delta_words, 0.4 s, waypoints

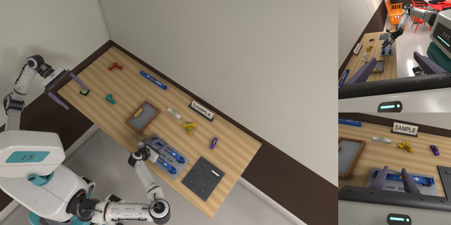R -62 1373 549, 49 64 59, 78 -1 -63, 47. L -491 1076 680, 70 51 -50, -57 -2 -82, 128. Base. Camera 1439, -1 88 48, 100 2 0

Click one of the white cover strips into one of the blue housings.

R left 3 down 2 away 2 tipaway 0 close 4 L right 0 B500500500
